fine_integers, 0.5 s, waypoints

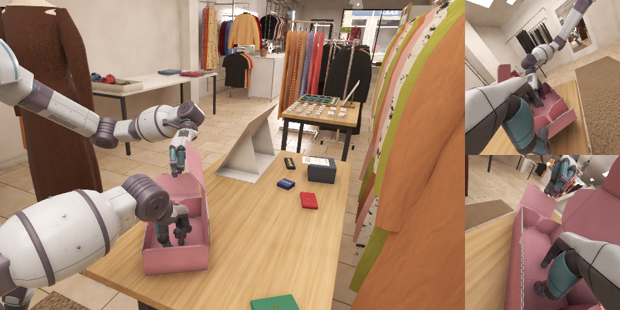R 739 -82 24, 9 -2 -100, 34 94 1, 19, tips 21 30 153, 22 86 155, 8 54 93. L 700 161 123, -3 -34 -94, -3 94 -34, 30, tips 21 -24 137, 24 -95 139, 8 -54 93. Base. Camera 885 -743 581, 0 92 -38, 100 1 4
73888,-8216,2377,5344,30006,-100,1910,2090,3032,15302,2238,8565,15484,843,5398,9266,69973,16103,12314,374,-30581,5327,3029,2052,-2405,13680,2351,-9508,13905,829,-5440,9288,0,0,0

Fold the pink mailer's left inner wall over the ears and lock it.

73693,-8229,1038,5219,30123,-269,1601,2383,3347,15261,2241,8671,15467,837,5400,9279,71264,7516,15714,2123,-31032,4663,3165,2390,-2244,13808,2341,-9509,13899,813,-5393,9322,-32,-38,3
